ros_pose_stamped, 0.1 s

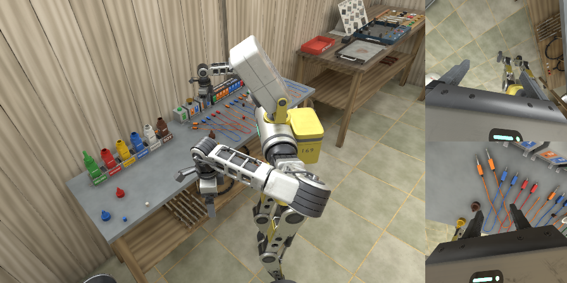R 337 -524 175, 0 0 -100, -25 -97 0, 58. L 303 316 360, 0 0 -100, 0 -100 0, 110. Base. Camera 243 891 1095, 5 -76 -65, -100 2 -9
right_pose: {position: {x: 0.3371, y: -0.5237, z: 0.1751}, orientation: {x: -0.992, y: 0.127, z: 0.002, w: 0.002}}
right_gripper: {position: 0.0583}
left_pose: {position: {x: 0.3035, y: 0.3158, z: 0.3604}, orientation: {x: -1.000, y: 0.000, z: 0.001, w: 0.000}}
left_gripper: {position: 0.1100}
base: {forward: 0.0000, left: 0.0000, turn_left: 0.000}

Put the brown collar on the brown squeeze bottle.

right_pose: {position: {x: 0.3364, y: -0.5235, z: 0.1753}, orientation: {x: -0.992, y: 0.127, z: 0.002, w: 0.002}}
left_pose: {position: {x: 0.3032, y: 0.3164, z: 0.3604}, orientation: {x: -1.000, y: 0.000, z: 0.000, w: 0.000}}
base: {forward: -0.0503, left: 0.0020, turn_left: -0.075}
